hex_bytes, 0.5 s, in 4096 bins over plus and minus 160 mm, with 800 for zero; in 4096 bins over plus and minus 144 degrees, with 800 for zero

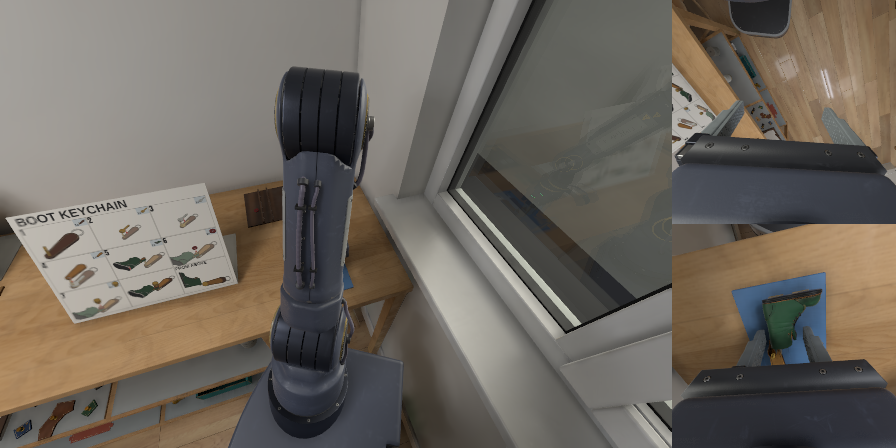R -24 664 380, 0 100 -1, -98 -1 -21, 52. L -457 248 -193, 0 100 0, -22 0 -98, 110. Base. Head -77 51. Camera 700, 0 77 63, 100 0 0

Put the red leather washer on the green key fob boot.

5F197F5BC80280171F87B80280A801800800800000800800800800800
